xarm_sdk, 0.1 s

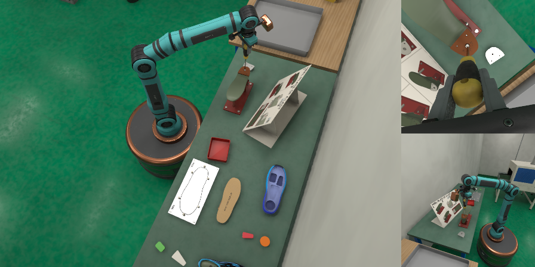R 538 257 328, 1 2 -100, -76 64 1, 31. Base. Camera 750 -811 1588, -21 38 -90, 95 31 -9
arm.set_servo_cartesian([538.3, 256.6, 328.0, 179.7, 1.2, -130.2])
arm.set_gripper_position(241)
base.move(0.0, 0.0, 0.0)

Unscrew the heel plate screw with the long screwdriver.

arm.set_servo_cartesian([538.8, 255.4, 327.8, 179.7, 1.1, -162.9])
arm.set_gripper_position(167)
